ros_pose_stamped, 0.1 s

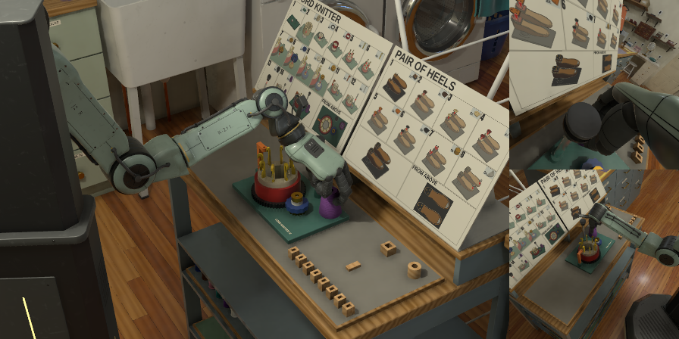R 287 -576 88, 12 -11 -99, -64 -77 1, 33, tips 19 29 149, 31 81 150, 8 81 150, -13 52 67. Base. Camera -1246 -459 1202, 83 3 -56, 0 -100 -5
pose: {position: {x: 0.2871, y: -0.5764, z: 0.0877}, orientation: {x: 0.938, y: -0.338, z: 0.073, w: 0.032}}
gripper: {position: 0.0329}
thumb: {thumb_x: 0.0193, thumb_y: 0.0292, thumb_z: 0.1487}
index: {index_x: 0.0309, index_y: 0.0810, index_z: 0.1504}
middle: {middle_x: 0.0079, middle_y: 0.0814, middle_z: 0.1498}
ring: {ring_x: -0.0133, ring_y: 0.0521, ring_z: 0.0675}
base: {forward: 0.0000, left: 0.0000, turn_left: 0.000}

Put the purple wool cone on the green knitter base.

pose: {position: {x: 0.2871, y: -0.5766, z: 0.0875}, orientation: {x: 0.938, y: -0.338, z: 0.073, w: 0.033}}
gripper: {position: 0.0358}
thumb: {thumb_x: 0.0192, thumb_y: 0.0274, thumb_z: 0.1489}
index: {index_x: 0.0306, index_y: 0.0818, index_z: 0.1503}
middle: {middle_x: 0.0082, middle_y: 0.0821, middle_z: 0.1496}
ring: {ring_x: -0.0133, ring_y: 0.0522, ring_z: 0.0675}
base: {forward: 0.0001, left: 0.0000, turn_left: 0.000}
